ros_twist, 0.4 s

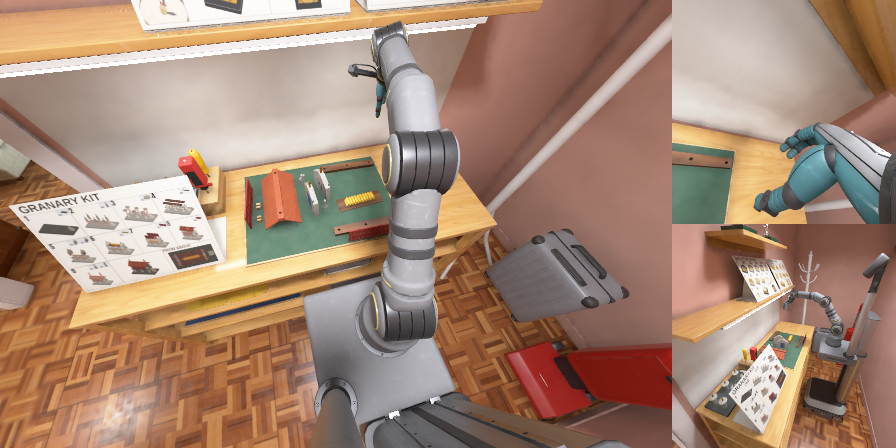R 599 -159 335, 1 1 -100, 78 -63 0, 59, tips 13 3 105, 18 74 105, 3 75 105. Base. Head -15 58. Camera 6 141 715, 51 -14 -85, -26 -97 0

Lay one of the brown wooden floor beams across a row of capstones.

twist: {linear: {x: 0.075, y: 0.048, z: -0.180}, angular: {x: 0.00, y: 0.00, z: 0.39}}
gripper: {position: 0.047}
thumb: {thumb_x: 0.000, thumb_y: 0.008, thumb_z: 0.000}
index: {index_x: 0.000, index_y: -0.008, index_z: 0.000}
middle: {middle_x: 0.000, middle_y: -0.011, middle_z: 0.000}
cmd_vel: {linear: {x: 0.000, y: 0.001}, angular: {z: 0.000}}
head: {pan: 0.00, tilt: 0.00}
